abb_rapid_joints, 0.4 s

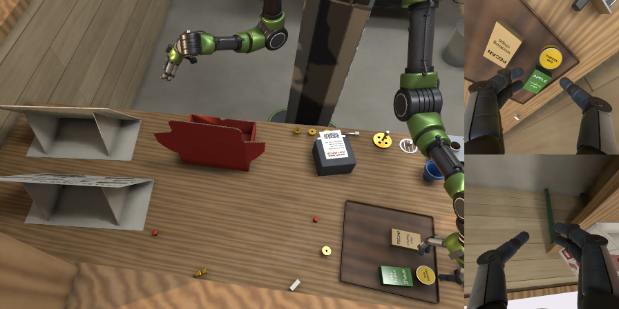R joints 40 -10 120 -48 -91 -66, 328 -563 83, 31 -50 -81, 86 51 1, 39, tips 0 -29 146, 12 28 147, -12 28 146. L joints 29 37 67 -3 -63 -157, 688 525 107, 14 -15 -98, 68 73 -1, 58, tips 0 38 146, 12 -36 146, -12 -37 147. Torso joints 677. Base. Camera 1082 137 1057, -44 -25 -86, -42 91 -4
T_ROB_R: MoveAbsJ [39.6,-9.8,119.9,-48.4,-91.3,-66.3], vmax, fine, tool0;
T_ROB_R: g_MoveTo 39.3;
T_ROB_R: Set_thumb [0.0,-28.7,145.5];
T_ROB_R: Set_index [11.5,27.8,146.7];
T_ROB_R: Set_middle [-11.5,27.6,146.5];
T_ROB_L: MoveAbsJ [28.6,37.0,67.0,-3.0,-63.1,-156.9], vmax, fine, tool0;
T_ROB_L: g_MoveTo 57.5;
T_ROB_L: Set_thumb [0.0,38.1,145.8];
T_ROB_L: Set_index [11.5,-36.0,146.5];
T_ROB_L: Set_middle [-11.5,-37.0,146.8];
Set_torso [677.2];
Set_base [0.0,0.0,0.0];

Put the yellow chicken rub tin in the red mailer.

T_ROB_R: g_MoveTo 38.8;
T_ROB_R: Set_thumb [0.0,-28.6,145.5];
T_ROB_R: Set_index [11.5,28.0,146.6];
T_ROB_R: Set_middle [-11.5,27.6,146.4];
T_ROB_L: MoveAbsJ [29.4,38.8,59.8,-2.7,-57.3,-157.4], vmax, fine, tool0;
T_ROB_L: g_MoveTo 57.7;
T_ROB_L: Set_thumb [0.0,38.1,145.9];
T_ROB_L: Set_index [11.5,-36.4,146.5];
T_ROB_L: Set_middle [-11.5,-37.6,146.9];
Set_base [0.0,-0.1,0.0];
